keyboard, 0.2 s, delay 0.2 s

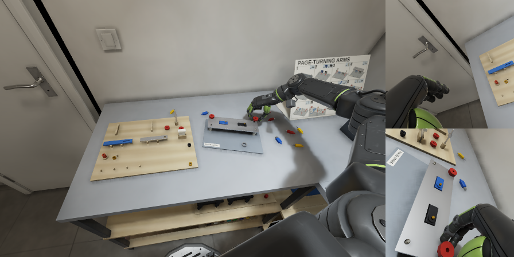R 305 504 561, 0 100 0, -92 0 39, 18, tips 15 28 124, 24 61 125, 7 61 125, -10 43 56, -22 42 51. L -390 196 141, 0 100 0, 39 0 -92, 96, tips 15 12 123, 21 -106 124, 4 -106 125, -13 -107 122, -28 -104 102. Base. Head -23 46. Camera 571, 0 72 70, 100 0 0

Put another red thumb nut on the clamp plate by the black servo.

R> x15
